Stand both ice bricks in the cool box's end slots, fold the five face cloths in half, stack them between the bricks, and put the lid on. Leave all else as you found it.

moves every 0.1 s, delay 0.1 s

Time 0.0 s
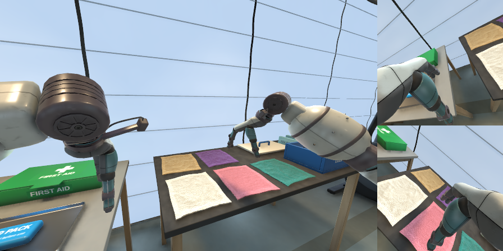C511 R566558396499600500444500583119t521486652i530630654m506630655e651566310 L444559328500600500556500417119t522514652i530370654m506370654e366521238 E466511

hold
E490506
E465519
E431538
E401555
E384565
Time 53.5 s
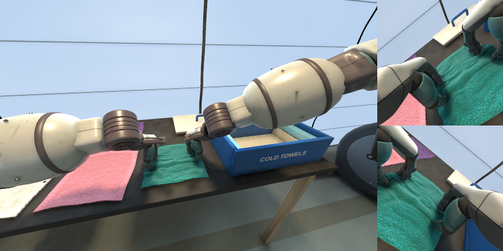C528 R506598358500600501463499593034t521531653i530586654m506586655e617493307 L461598347500600500506500400034t521469653i529415655m506415654e357547271 E489529

R500503501t501513497i500493498m500495498 Lt501487497i500508498m500504499
Rt501517496i500490498m500493498 Lt502481495i500512497m500507498
R500503500t501516496i500489498m500493498 Lt502480495i500512497m500508498
R501503499t502519494i499487497m500492498 Lt502481494i500513496m501509498
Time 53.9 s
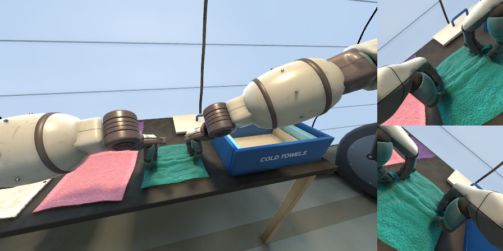C529 R506598358499600500463499593012t522547650i530578653m506581653e617493307 L461598347500600500506500400010t523452649i530425652m506419653e358547271 E489529

R501503499t502513495m500493498 Lt501489496
Rt501506498i500494498m500495499 Lt500495499i500507499m500504500
Rt500499501i500497500m500498501 L499503500t499500501i500503500m500501501
Rt499496502i500500501m500500501 L499504500t499503502i500501501
Rt499494502i500501501 Lt499504502m500501501
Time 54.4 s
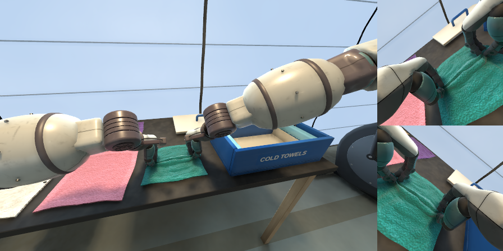C528 R506598358499600500463499593003t523551649i530574653m506576653e617493307 L461598347500600500506500400004t523450650i530427653m506424653e357547271 E489529

Rt499495502m500500501 Lt499505502i500500501
Rt499496502i500502501 Lt499505502i500499501m500500501
R501504500t499495502m500501501 Lt499505502i500498501
Rt499493502i500503502m500502501 L499504500t499507502i500495501m500498501
Rt499492502i500504502m500503501 Lt499508501i500494501m500497501
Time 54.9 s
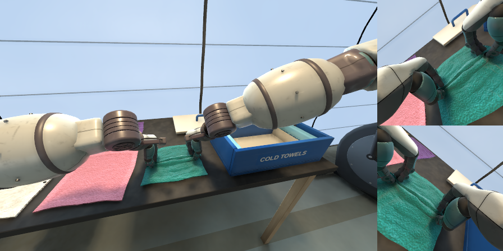C528 R506598358499600501463499593009t522545652i530575653m506576654e617493307 L461598348500600501506501400009t522454652i530427653m506424654e357547271 E489529

Rt500492501 Lt499509501i500494501
R501504501t500492501i500505501m499503501 Lt499508501i500494501m499497501
Rt500495501i500503501m499501501 Lt500504501i500498501m499499501
R500504501t500497501i500502501m500502501 Lt500498500
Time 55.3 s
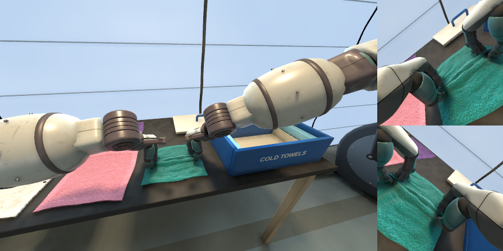C528 R506598358499600501463499593016t522540652i530576654m506577654e617493307 L461598347500600500506500400016t521460652i530424654m506423654e357547271 E489529

Rt500504500i500498500m500499500 Lt501492499i500503500m500501500
Rt501509498i500496499m500498499 Lt501487497i500506498m500503499
Rt501514497i500492498m500496499 Lt502484495i500509497m500505498
R501503501t502517494i500489496m500494498 L499504500t502485495i499510497m500506498
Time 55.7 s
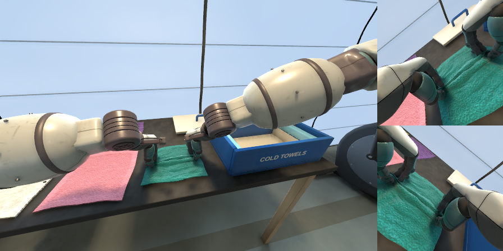C529 R506598358499600501463499593008t522546652i530574654m506575653e617493307 L461598348500600500506500400006t522452651i530426653m506425653e357547271 E489529

R501503500t502517494i500487496m500494498 Lt502485494i499511496m500506498
Rt502518493i500485495m500493498 Lt503478491i499516494m501508497
Rt502519492i499484494 L499504499t503477491i500517494
R501504499t502521491i499482493m501493498 Lm501507498
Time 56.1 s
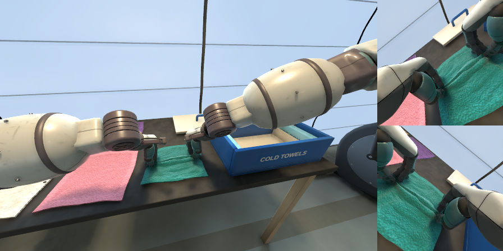C529 R506598358499600501463499593000t523551650i530572654m506571652e617493307 L461598347500600500506500400003t521450651i530427653m506427652e357547271 E489529

Rt502522491i499481493 Lt503477490i499518494m500508498
R501503499t502521491 Lt503476490i499518493m500509497
Rt502522490m500493497 Li499519493
R501504499t502523490i500479492 L499505499t503475489
Rm500493497 Lm500509497
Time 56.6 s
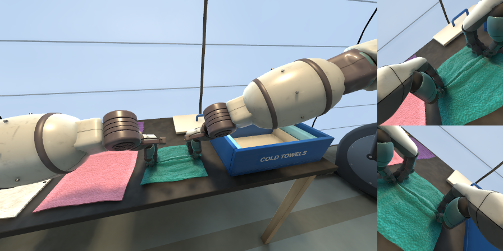C529 R506598358499600501463499593000t523552651i529571654m506569652e617493307 L461598348500600501507501400002t522450651i530428654m506428653e357547271 E489529

Rt502524490
Rt502524489i498479491m501493497 Li499519492
Lt503474489m501509496
Rt502524489
Li500520492
L499504499
R500501499 L499501499
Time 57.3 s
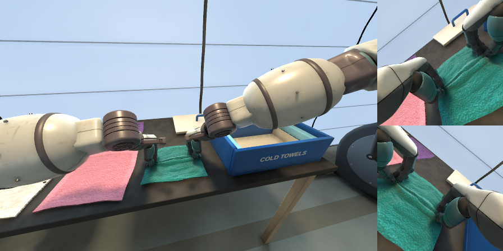C528 R506598359499600501463499593000t523552651i531571654m506568652e617493307 L461598348500600501507501400002t522450651i531428654m506429653e357547271 E489529

R500497499 L500497499
R500491500 L500491499
R500484500 L500485500m500509496
R500481500 L500481500
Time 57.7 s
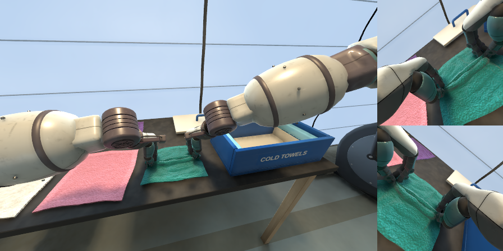C529 R506594358500600500463500593000t523552651i531571654m507568652e618491305 L461594347500600500507500400001t522450651i531428654m506429653e358546271 E489529

R500481500 L500481500m500509496
R500482501 L500482500e500488500
R500481501 L499482501t503474488
R500482500 L500481501
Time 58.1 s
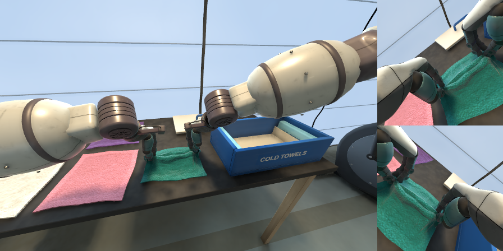C529 R506588358499600500463500593000t523552651i531571654m507568652e618488303 L461588347500600500507500400001t522450651i531428654m506429653e358543271 E489529

R500482500 L500482500
R500482501 L500482500
R500482501 L500482500
R500481501 L500482500
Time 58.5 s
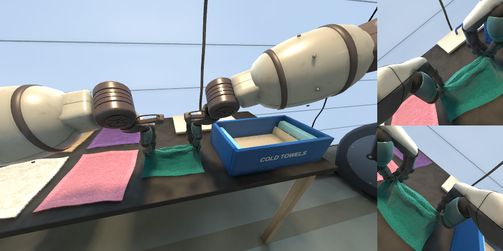C529 R506579358499600500463500593000t523552651i531571654m507568652e619483299 L461580347500600500507500400001t522450651i531428654m506429653e358539271 E489529

R500482500 L500482500e502488501
R500482500 L500482500e501487500
R500483500 L500482500
R500485501e502497496 L500485501
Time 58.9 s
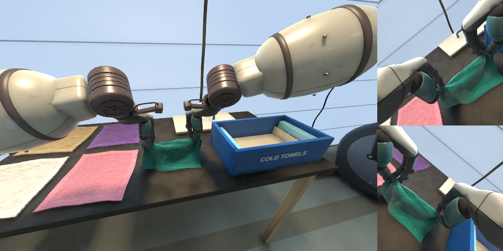C529 R506572358499600500463500593000t523552651i531571654m507568652e620480296 L461572347500600500506500400001t522450651i531428654m506429653e359534272 E489529

R500490500 L500489501
R500495500
L500498500
hold
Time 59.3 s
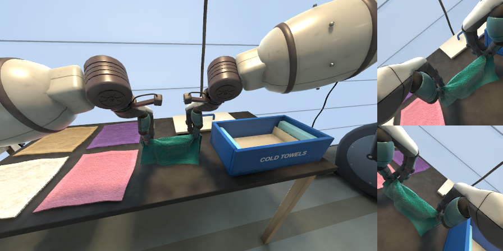C529 R506569358499600500463500593000t523552651i531571654m507568652e620480296 L461569348500600500507500400001t522450651i531428654m506429653e359533272 E489529

hold
hold
hold
hold
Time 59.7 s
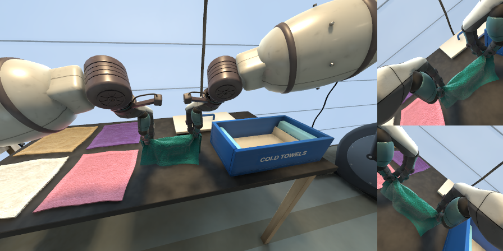C529 R506569358499600500463500593000t523552651i531571654m507568652e620480296 L461569347500600500506500400001t522450651i531428654m506429653e359533272 E489529

hold
hold
hold
hold
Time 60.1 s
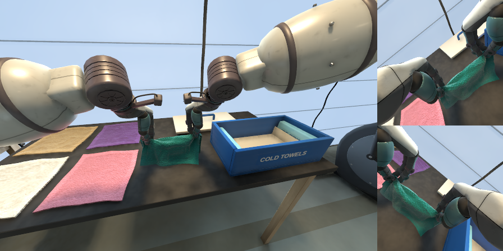C529 R506569358499600500463500593000t523552651i531571654m507568652e620480296 L461569347500600500506500400001t522450651i531428654m506429653e359533272 E489529

hold
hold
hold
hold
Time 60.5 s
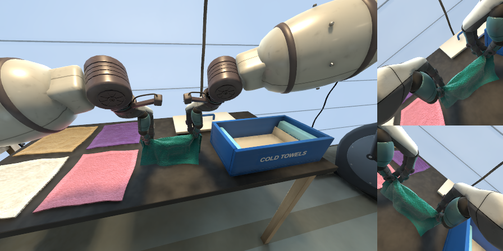C529 R506569358499600500463500593000t523552651i531571654m507568652e620480296 L461569347500600500506500400001t522450651i531428654m506429653e359533272 E489529

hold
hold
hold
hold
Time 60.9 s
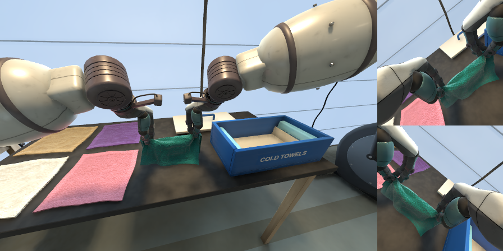C529 R506569358499600500463500593000t523552651i531571654m507568652e620480296 L461569347500600500506500400001t522450651i531428654m506429653e359533272 E489529

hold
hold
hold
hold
